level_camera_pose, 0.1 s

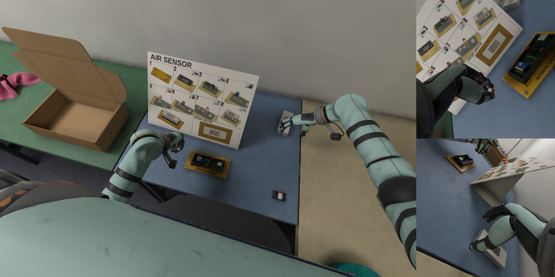R 330 606 384, 0 100 0, -92 0 39, 59, tips 13 4 105, 20 76 106, 5 76 105. L -115 615 318, -1 100 1, -46 0 -89, 5, tips 12 -29 104, 21 -47 106, 5 -46 105. Base. Head 16 59. Camera 683, 0 86 51, 100 0 0
R582651346500600500408500539059t500500500i500500500m500500500 L471654329499600501454500411005t500500500i500500500m500500500 B500500500 E500500

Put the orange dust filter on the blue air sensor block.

L483654325500600500451500413000t503488496i498507497m500504498
